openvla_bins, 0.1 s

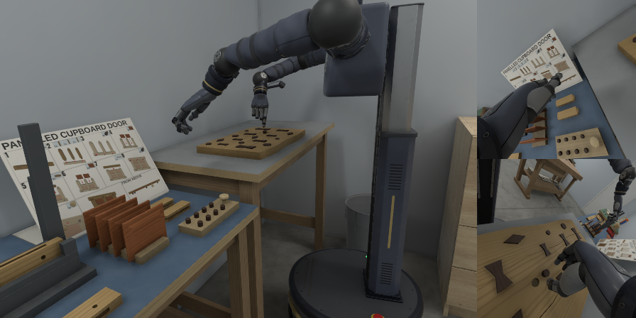R 115 -161 1359, 2 97 25, -6 26 -97, 19, tips 15 23 124, 15 71 125, 6 43 74, -10 40 66, -21 39 59. L -114 -73 876, 5 96 27, 95 3 -30, 0, tips 64 -96 80, 23 -81 105, 5 -84 111, -13 -78 106, -32 -69 91. Base. Camera 1133, -5 -96 -27

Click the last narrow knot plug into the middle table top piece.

128 128 128 128 128 128 49 128 128 128 128 128 128 128 128 128 128 128 128 128 128 128 128 128 128 128 128 128 0 128 128 128 128 128 128 128 128 128 128 128 128 128 128 128 128 128 128
